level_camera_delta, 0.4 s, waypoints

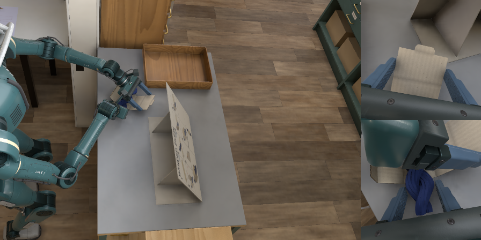R 2 1426 955, 24 78 58, 93 -1 -37, 53. L 105 1392 991, 77 56 -31, -37 0 -93, 89. Base. Camera 1448, 16 83 54, 98 -19 0

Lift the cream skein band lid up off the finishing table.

R499506499498500501491 L498497502499500495512 B500500500
